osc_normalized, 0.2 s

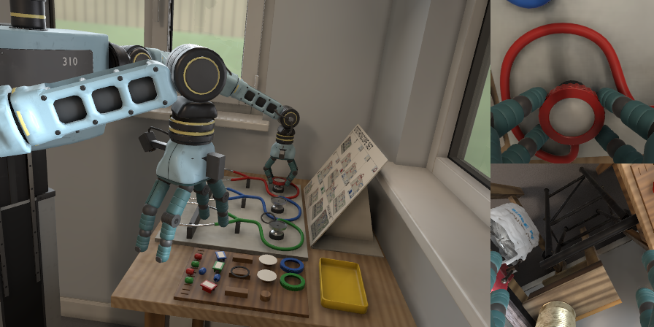R 535 -68 244, 0 0 -100, 0 100 0, 112, tips 19 -66 131, 19 66 131, -19 66 131, -19 -66 131. L 287 719 42, 0 -1 -100, -92 -40 0, 40, tips 19 28 131, 19 -28 131, -19 -28 131, -19 27 131. Base. Camera 868 -474 522, -49 81 -31, 83 54 9

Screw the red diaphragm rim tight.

[0.000, 0.000, 0.000, 0.000, 0.000, 0.000, -1.00, 0.000, 0.000, 0.000, 0.000, 0.000, 0.000, 0.000, 0.000, 0.000, 0.000, 0.000, 0.000, 0.002, 0.000, 0.002, -0.001, 0.001, -0.153, 0.55, 0.000, 0.000, 0.000, 0.000, 0.000, 0.000, 0.000, 0.000, 0.000, 0.000, 0.000, 0.000, 0.000, 0.000, 0.000]
